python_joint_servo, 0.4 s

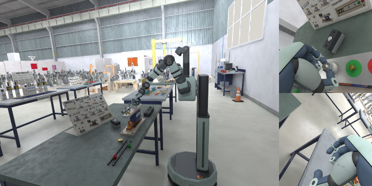R joints 158 53 44 87 75 -13 -52, 510 -409 314, 0 0 -100, 98 -20 0, 26, tips 13 13 91, 13 66 91, 5 37 62, -8 34 55. L joints 162 24 -1 120 35 1 8, 475 376 164, 0 0 -100, -80 -60 0, 8, tips 15 -25 91, 15 -54 92, 5 -37 62, -8 -33 55. Torso joints 721. Base. Camera 54 1549 518, 31 -93 -19, -95 -30 -6
right.servo_j([2.764, 0.933, 0.769, 1.526, 1.304, -0.226, -0.911])
right.gripper.move(0.026)
right.move_thumb(0.013, 0.013, 0.091)
right.move_index(0.013, 0.066, 0.091)
right.move_middle(0.005, 0.037, 0.062)
right.move_ring(-0.008, 0.034, 0.055)
left.servo_j([2.825, 0.428, -0.015, 2.097, 0.608, 0.013, 0.145])
left.gripper.move(0.008)
left.move_thumb(0.015, -0.025, 0.091)
left.move_index(0.015, -0.054, 0.092)
left.move_middle(0.005, -0.037, 0.062)
left.move_ring(-0.008, -0.033, 0.055)
torso.move(0.721)
base.move(0.000, 0.000, 0.000)

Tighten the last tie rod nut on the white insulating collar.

right.move_thumb(0.013, 0.012, 0.091)
right.move_ring(-0.008, 0.034, 0.056)
left.servo_j([2.845, 0.456, -0.034, 2.105, 0.571, 0.027, 0.069])
left.gripper.move(0.004)
left.move_thumb(0.015, -0.027, 0.089)
left.move_index(0.015, -0.049, 0.090)
left.move_ring(-0.008, -0.034, 0.054)
